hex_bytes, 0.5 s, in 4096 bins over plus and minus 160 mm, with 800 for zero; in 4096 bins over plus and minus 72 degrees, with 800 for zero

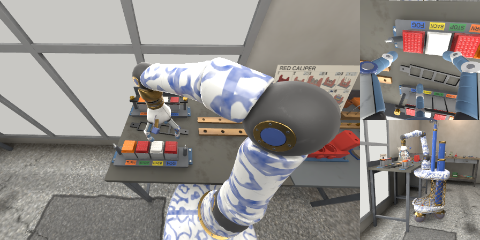R -63 446 308, 13 99 -7, -87 15 46, 104, tips 0 -60 147, 52 30 146, -52 30 146. Base. Head 0 50. Camera 1440, 0 77 64, 100 0 0

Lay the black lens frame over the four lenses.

6D799F8BA7BA83CA35437800800800800800800800800800800800800800800
